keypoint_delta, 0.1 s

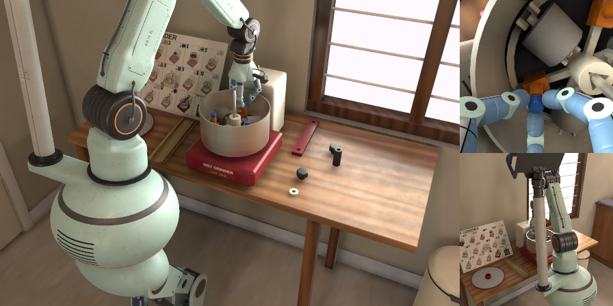R 31 791 1309, 0 100 -1, -97 0 -24, 15, tips 0 -16 145, 13 8 145, -14 7 145. Base. Camera 979, -1 61 79, 100 2 0

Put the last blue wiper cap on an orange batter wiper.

R500500500504500501496500499t500498500i501500500m499501500 B500500500
